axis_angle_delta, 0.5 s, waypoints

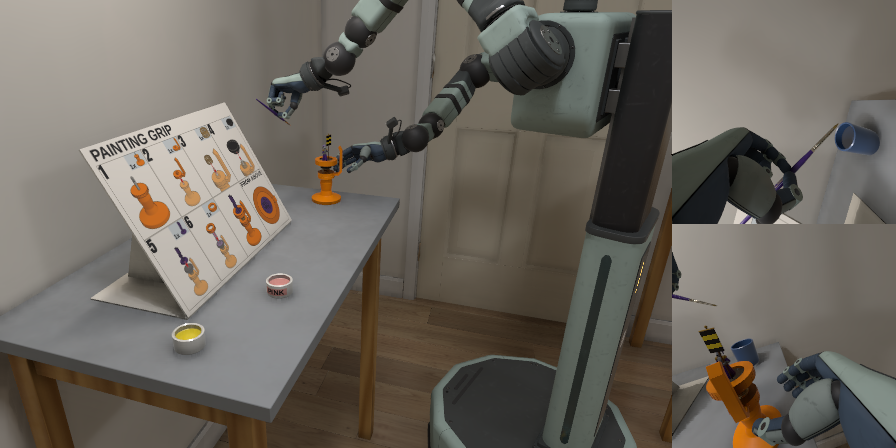R 522 159 878, 18 88 -44, 98 -21 -2, 46, tips 13 10 105, 17 68 106, 3 68 105, -11 69 102. L 597 321 1023, 24 40 -88, -96 -6 -29, 0, tips 15 -31 91, 16 -44 91, 6 -38 53, -9 -36 47. Base. Camera -244 1151 1258, 57 -72 -40, -78 -62 0

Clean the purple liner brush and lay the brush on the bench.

right position: 0.0 0.1 0.0; gripper: 4.6; thumb: 0.0 0.0 0.0; middle: 0.0 0.1 0.0; ring: 0.0 0.0 0.0
left position: 10.5 2.1 -3.9; rotation: 0.70 0.05 -0.71 26.3; thumb: 0.0 -1.0 -0.5; index: 0.3 1.3 -1.0; middle: 0.0 0.0 0.0; ring: 0.0 0.0 0.0
base: 0.1 0.1 0.1
